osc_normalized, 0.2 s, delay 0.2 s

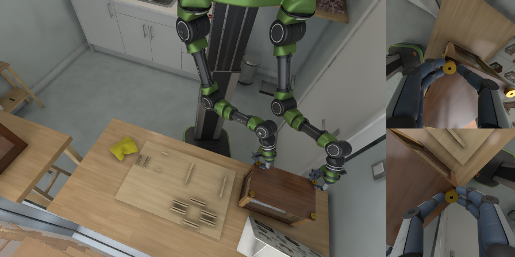R 549 146 1070, 0 0 -100, -91 -42 0, 20, tips 0 -19 146, 12 18 147, -12 18 147. L 655 418 1071, 0 0 -100, 100 0 0, 20, tips 0 19 145, 12 -18 147, -12 -18 147. Base. Camera 973 -274 2038, -55 7 -83, 3 100 6

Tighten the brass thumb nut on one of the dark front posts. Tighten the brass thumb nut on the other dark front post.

[0.001, 0.000, -0.003, 0.000, 0.007, -0.561, 0.95, 0.000, 0.000, 0.000, 0.000, 0.000, 0.000, 0.000, -0.010, -0.002, 0.004, -0.002, 0.000, -0.012, -0.001, -0.575, 0.98, 0.000, -0.022, -0.013, 0.000, 0.011, -0.006, 0.000, 0.013, -0.007, 0.000, 0.000, 0.000]
